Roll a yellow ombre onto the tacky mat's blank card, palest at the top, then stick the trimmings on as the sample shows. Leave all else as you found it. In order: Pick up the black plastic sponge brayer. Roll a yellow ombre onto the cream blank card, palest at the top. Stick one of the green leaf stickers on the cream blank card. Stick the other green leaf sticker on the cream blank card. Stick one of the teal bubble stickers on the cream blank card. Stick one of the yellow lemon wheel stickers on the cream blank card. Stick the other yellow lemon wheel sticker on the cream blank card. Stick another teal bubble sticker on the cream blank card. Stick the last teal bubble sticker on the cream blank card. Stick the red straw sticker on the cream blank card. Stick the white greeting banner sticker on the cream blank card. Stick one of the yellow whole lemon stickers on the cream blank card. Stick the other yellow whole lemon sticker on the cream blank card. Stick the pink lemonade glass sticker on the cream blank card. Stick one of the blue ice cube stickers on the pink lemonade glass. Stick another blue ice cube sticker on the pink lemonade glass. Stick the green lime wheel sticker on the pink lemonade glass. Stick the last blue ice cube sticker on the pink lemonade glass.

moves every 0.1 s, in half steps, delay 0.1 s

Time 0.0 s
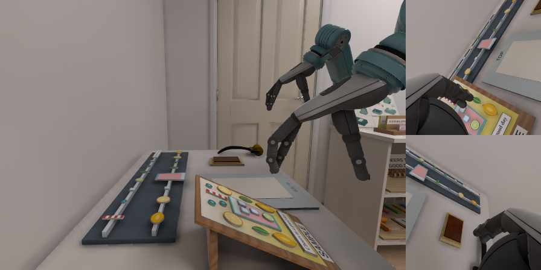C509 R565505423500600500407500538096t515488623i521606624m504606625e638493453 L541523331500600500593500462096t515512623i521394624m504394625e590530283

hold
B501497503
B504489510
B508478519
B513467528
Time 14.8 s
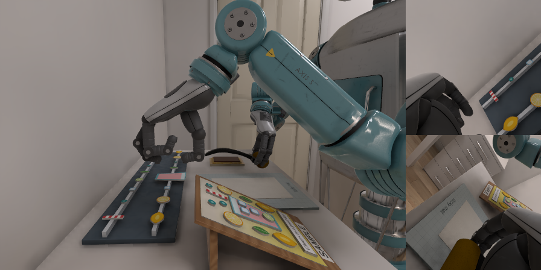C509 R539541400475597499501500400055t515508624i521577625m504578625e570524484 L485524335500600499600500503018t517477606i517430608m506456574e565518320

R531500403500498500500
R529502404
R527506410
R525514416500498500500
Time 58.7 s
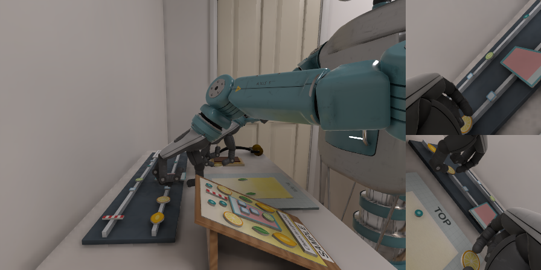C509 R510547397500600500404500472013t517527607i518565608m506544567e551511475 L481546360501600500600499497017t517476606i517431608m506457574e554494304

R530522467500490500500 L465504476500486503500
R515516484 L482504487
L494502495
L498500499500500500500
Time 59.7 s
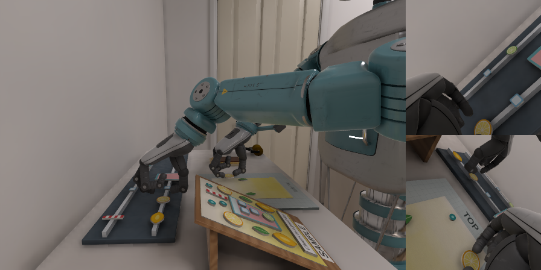C509 R514553392500600500405500467013t517527607i518565608m506544567e553513472 L477547357500600500600500503017t517476606i517431608m506457574e554494306

R500508500t500501499i500498499 L500522500
R500504500t501500500i500499500 L500518500
R500498500t500499500i500501500 L500510500t501496500i501505500
R500494500t500498500i500502500
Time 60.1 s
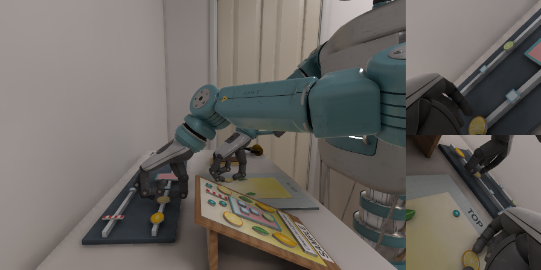C509 R514554392500600500405500467013t517527607i517565608m506544567e553514472 L476551357500600500600500503017t517476606i517431608m506457574e554496307

R491490498499500502500i500503500 Lt501496500i501505500
R474492491497500508500m500499503 Lt500502500i500505500
R470500490497500510500m500499505 Lt500500499i500501499
R484508495m500500505 Lt500498499i500503498m500500498
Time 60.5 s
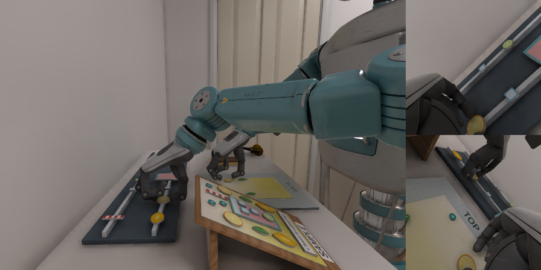C509 R511553391496600499405496468016t517525607i518568608m506544569e553513471 L476551357500600500600500503013t517474606i518436608m506457574e554496307

R497508498m500500504 L502498501m500500497
R500506500499500502500 L502494501t500496499i500504499m500500497
R500500500500500497500 L506488502500502500500t500496499i501505499m500500497
R499490502503500490500 L515484504500506500500m500500497
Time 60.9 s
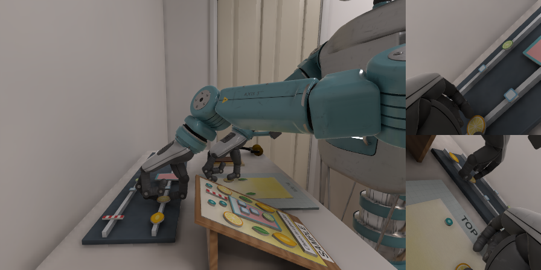C509 R510554391494600498406494467015t517526606i518568608m506543573e553513471 L477550357500600500600500503012t517473607i517435608m506457571e554496306

R495476506503502490500t500505500i500494499m500500501 L531480508500510500500t500499499i501504499m500500497e507488478
R490466520502508494500 L549478515500512500500m500500497e512488471
R479466544501512498500i500495500 L562482521500514500500m500499498
R464474571500514500500e495480549 L566492522500514500500t500498499
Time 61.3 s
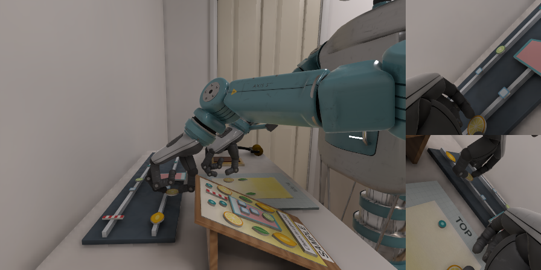C509 R509549394500600500404500471009t517530606i518564608m506543574e551510473 L484546359499600500600501496012t517473607i518435608m506456567e557494301

R449482587500516500500e500478560 L566498522498512499500i501505498
R443492589500516500500t500501500i500499500e502480557 L568500523500512497500t500497498m500500499
R433498585500514500500t500498500i500498499 L568500523501512498500m500500498
R425500576500514500500t501500499i501496498m500500498 L567504521500512500500t499498498i500504498m500500499
